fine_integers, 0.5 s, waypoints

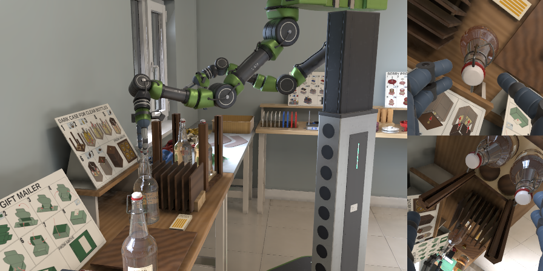R 500 419 1170, 2 44 -90, -25 -87 -43, 126, tips 0 -75 145, 12 74 146, -12 74 146. L 150 847 1062, 8 -3 -100, -95 31 -8, 52, tips 0 35 146, 12 -34 147, -12 -34 147. Base. Camera -1173 1410 1414, 83 -52 -21, -53 -85 -1
50000,41939,116998,-26669,3460,524,12610,0,-7499,14519,1152,7384,14647,-1152,7385,14648,15031,84663,106183,-18136,25072,-1077,5227,0,3505,14562,1151,-3436,14657,-1152,-3429,14685,0,0,0

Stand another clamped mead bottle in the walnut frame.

49976,41949,117000,-26674,3457,513,12610,0,-7491,14495,1152,7405,14618,-1151,7406,14618,15017,84601,104365,-18154,25053,-1096,3432,0,2570,14567,1152,-2519,14663,-1151,-2411,14691,0,2,3
